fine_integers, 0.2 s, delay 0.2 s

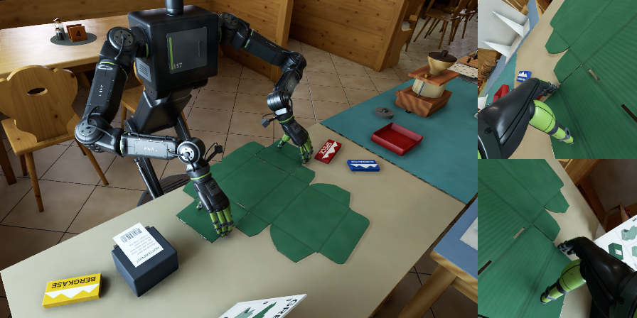R 564 -224 798, -6 -12 -99, 98 20 -8, 96, tips 15 -12 123, 21 107 124, 4 109 125, -13 107 122, -28 104 102. L 481 220 798, -12 16 -98, -98 -19 9, 96, tips 15 12 123, 21 -106 124, 4 -108 125, -13 -107 122, -28 -104 102. Base. Camera 1067 -601 1517, -58 53 -62, 64 77 6
56374,-22370,79774,19550,24076,-2032,9600,1503,-1201,12308,2103,10658,12389,437,10894,12463,-1254,10677,12160,-2816,10442,10219,48147,21957,79765,-23687,19639,3016,9600,1510,1201,12308,2102,-10646,12394,372,-10754,12496,-1251,-10690,12154,-2811,-10439,10221,0,0,0

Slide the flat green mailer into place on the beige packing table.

47815,-22915,79591,21160,22947,-2220,9600,1492,-1200,12307,2112,10562,12425,442,10486,12585,-1256,10666,12164,-2816,10434,10224,44646,22177,79664,-22314,21094,3051,9600,1510,1200,12309,2108,-10565,12424,401,-10618,12530,-1251,-10691,12154,-2811,-10437,10222,-2,-10,-2
